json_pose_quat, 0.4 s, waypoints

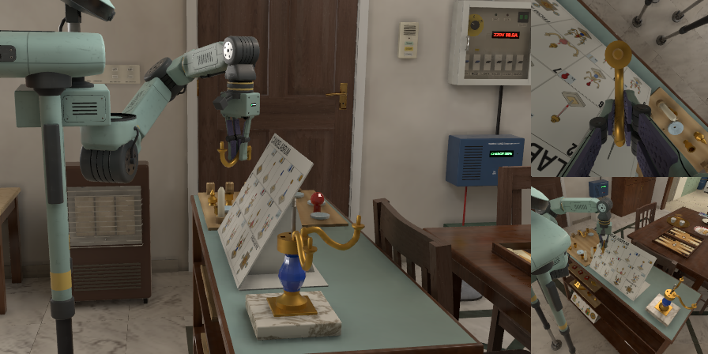R 533 -62 233, -1 -1 -100, -57 82 0, 11. Base. Camera 139 -1622 515, 28 94 -21, 96 -28 2
{"arm": {"position": [0.533, -0.062, 0.233], "rotation": [0.004, 0.299, -0.954, 0.002], "gripper": 0.011}, "base": [0.000, 0.000, 0.000]}

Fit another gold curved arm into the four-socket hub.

{"arm": {"position": [0.508, -0.227, 0.232], "rotation": [0.009, 0.130, -0.991, 0.006], "gripper": 0.000}}
